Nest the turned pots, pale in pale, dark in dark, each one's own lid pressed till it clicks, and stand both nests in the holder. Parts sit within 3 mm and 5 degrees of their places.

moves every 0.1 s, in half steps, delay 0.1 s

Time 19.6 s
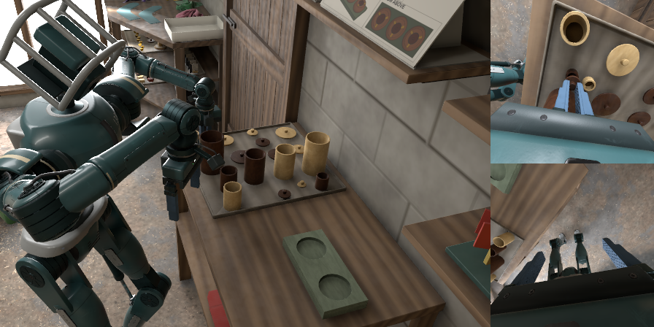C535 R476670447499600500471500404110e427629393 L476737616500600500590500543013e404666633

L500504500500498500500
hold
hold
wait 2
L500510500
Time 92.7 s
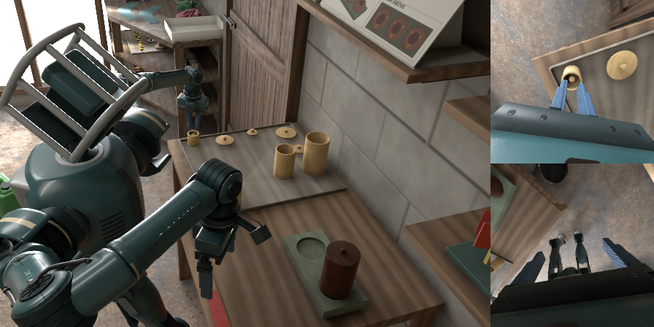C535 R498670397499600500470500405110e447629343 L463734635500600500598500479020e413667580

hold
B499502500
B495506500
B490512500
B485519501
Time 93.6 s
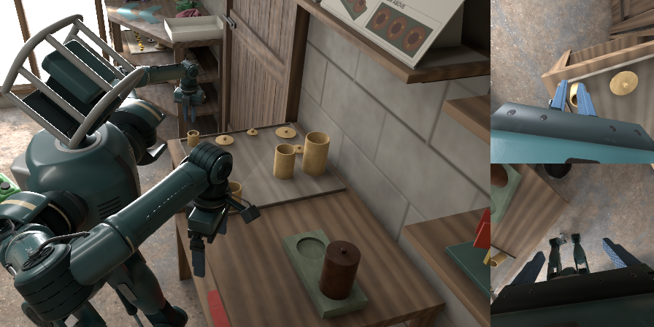C535 R492670413499600500470500404110e441629360 L457734651500600500598500480020e407667596

B471537502
B471537501
B472536501
B474533501
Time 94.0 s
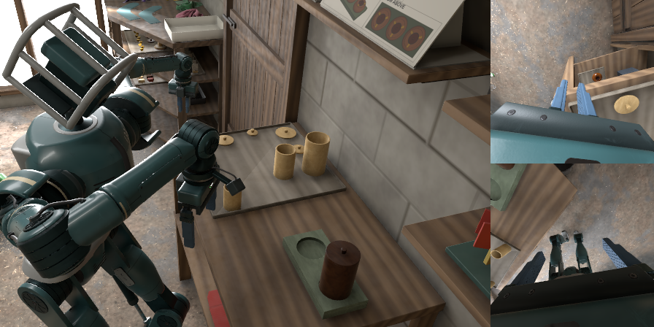C535 R485670432499600500471500404110e435629378 L449734670500600500598500480020e399667614

B477529502
B481525501
B485520501
B490514500
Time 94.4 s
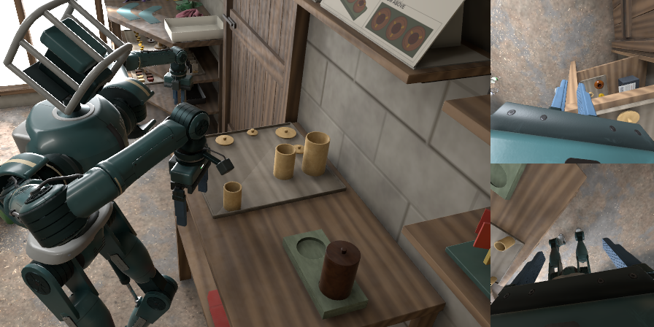C535 R480669445499600500471500404110e430629391 L444734683500600500598500480020e394667627

B494507500
hold
hold
hold
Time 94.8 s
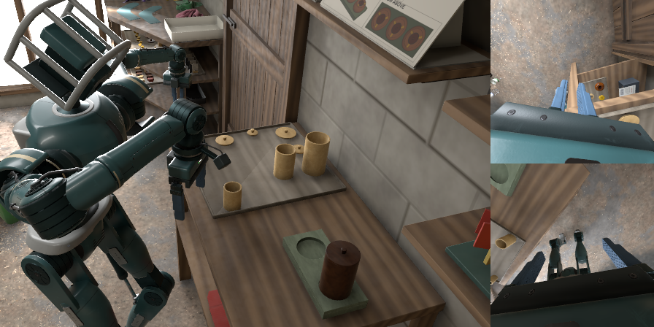C535 R480670447499600500471500404110e430629393 L443734685500600500598500480020e393667629

hold
hold
hold
L502500498500500500504
L515502494
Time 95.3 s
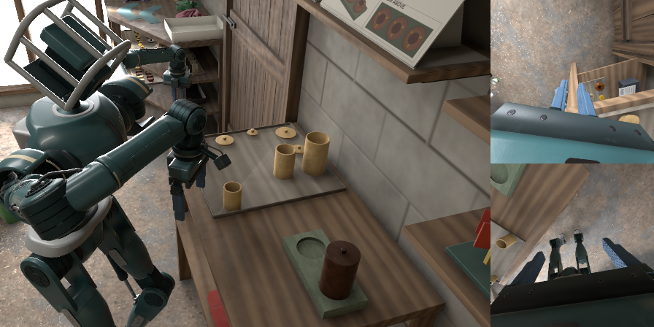C535 R480670447499600500471500404110e430629393 L443734685500600500598500480020e393667629

L534504488
L563506479
L584506470
L599508466
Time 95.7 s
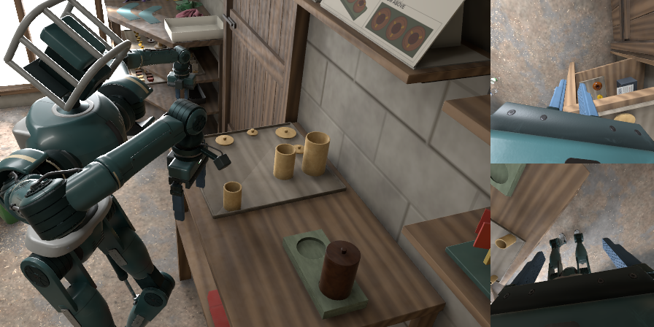C535 R479670447499600500471500404110e430629393 L452735681500600500598500480024e399667631

L599508464
L601510464
L601510464
L601510464500502498500
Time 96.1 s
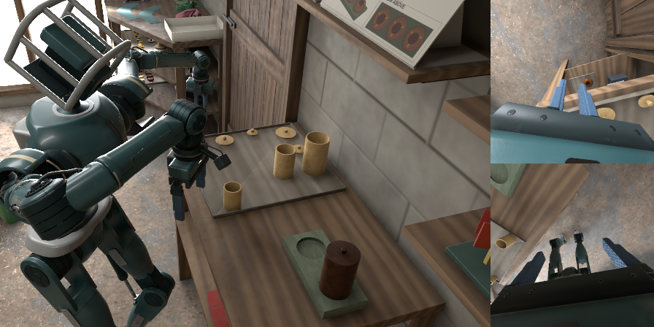C535 R480670447499600500471500404110e430629393 L472737674499600500598501480024e412667634

L601508464
L601508464
L601508464
L599508464
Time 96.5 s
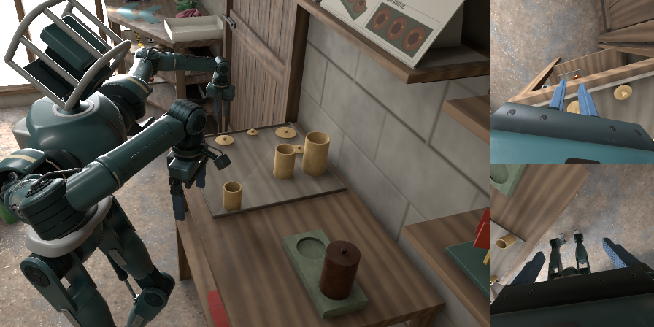C535 R480670447499600500471500404110e430629393 L493738666500600500598500480024e429668635

L599510466
L599510466
L595512467
L574516473
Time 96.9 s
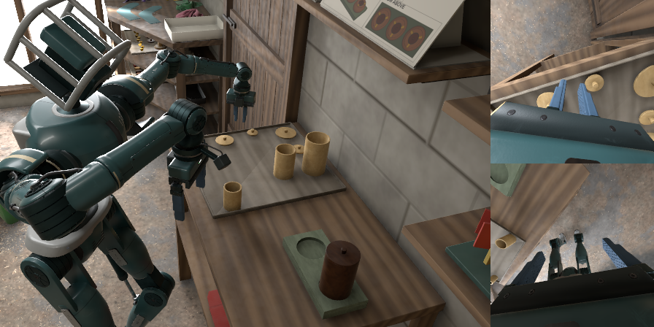C535 R480670447499600500471500404110e430629393 L514740659500600500598500480024e448668631

L549520482
L525516493
L510510497
hold
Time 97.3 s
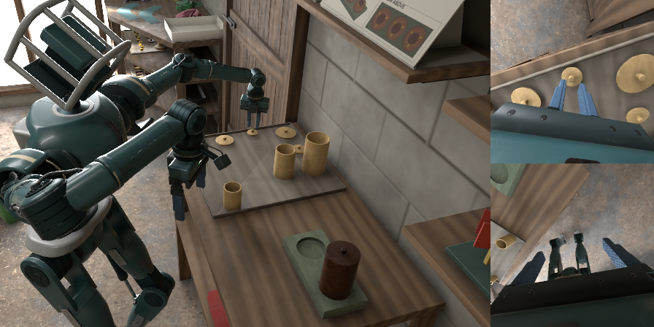C535 R480670447499600500471500404110e430629393 L523743655500600500598500480024e456669628

L502502500
hold
hold
hold
L495510505
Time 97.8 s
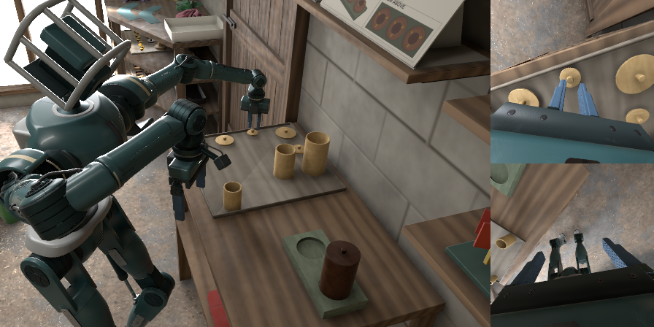C535 R480670447499600500471500404110e430629393 L523744655500600500598500479024e456669627

L493520511
L495526509
L500524504
L500516500
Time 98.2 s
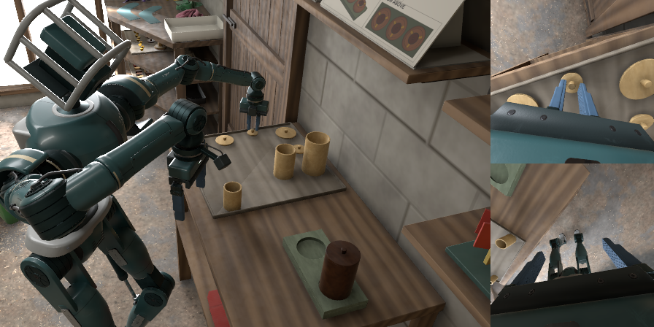C535 R480670447499600500471500404110e430629393 L523749657500600500598500479024e457670627

L498508500
hold
hold
L500500502
L500500502500500500476
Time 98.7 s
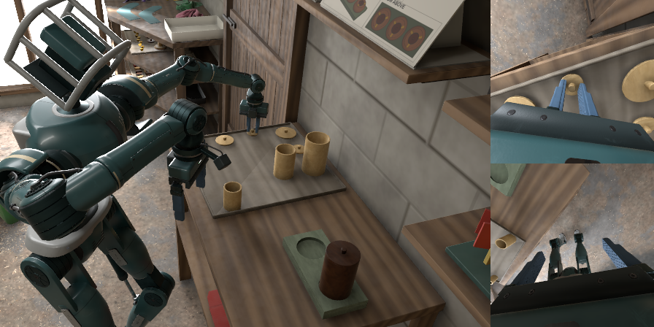C535 R480670447499600500471500404110e430629393 L522750657500600500598500480024e458671627

L500502500
hold
hold
hold
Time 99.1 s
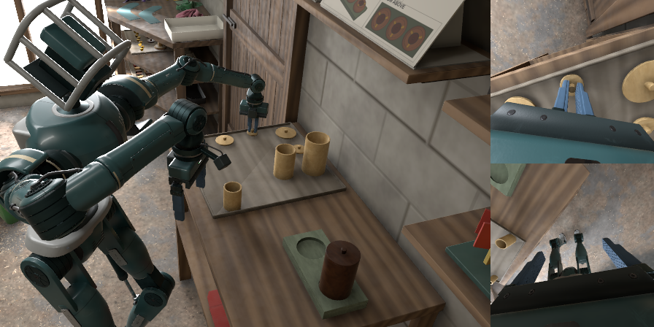C535 R480670447499600500471500404110e430629393 L522750657500600500598500480013e458671627

hold
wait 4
L498492500
L494474497
L475460491
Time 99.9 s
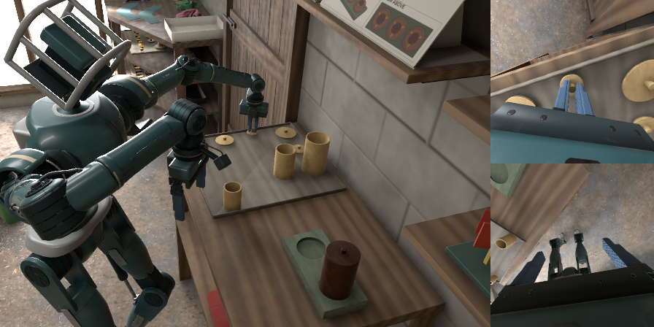C535 R480670447499600500471500404110e430629393 L522748657500600500598500479013e456670627

L442456477
Re500500500 L413460467e381494536
L400466462
L396474457
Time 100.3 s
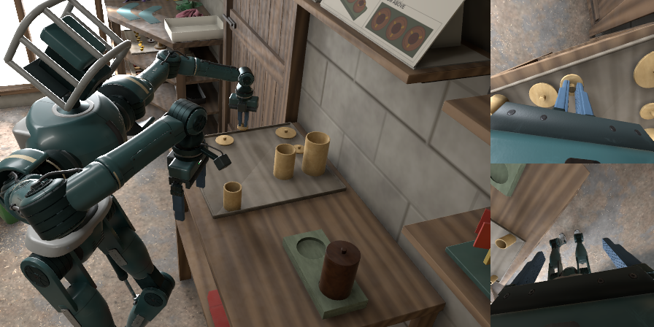C535 R479670447499600500471500404110e430629393 L506739651501600501598499479013e434668634

L396476459
L396474459
L394474459e389498489
L394476457e392500481
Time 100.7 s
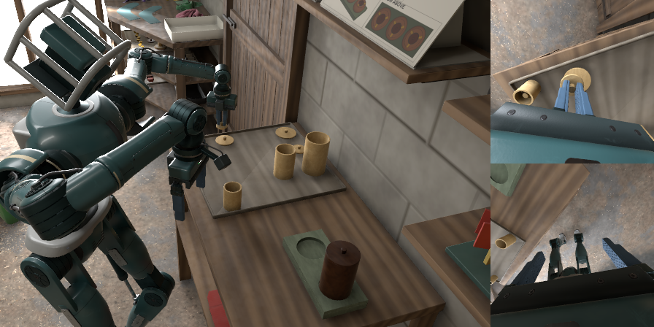C535 R480670447499600500471500404110e430629393 L485734643501600501598500479013e410668634

L396476459e394498473
L408482463e409492471
L427496471e429494473
L452506480
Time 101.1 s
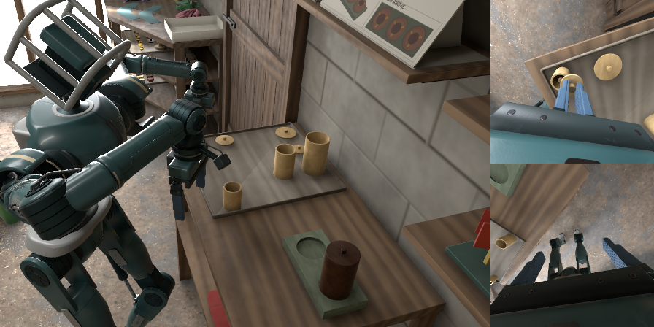C535 R479669447499600500471500404110e430629393 L466731635500600501598500479013e391667628

L475510491
L488508497
hold
hold
